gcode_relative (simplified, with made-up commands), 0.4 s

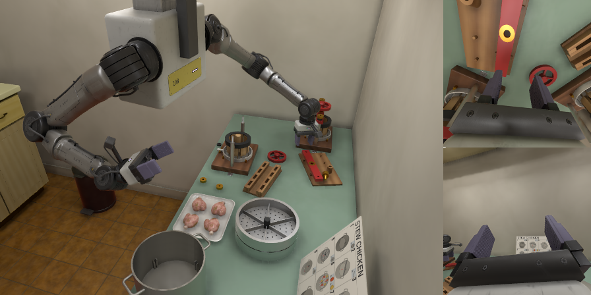R 199 -324 1256, 82 28 49, 28 -96 9, 94. L 431 442 941, 0 -1 -100, -83 -55 1, 52. Base. Camera 663 -909 1757, -37 76 -54, 90 44 0

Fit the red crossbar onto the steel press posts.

T2 G91 G1 X34.3 Y0.4 Z-51.8 A-0.2 B0.0 C-4.1 S52.5
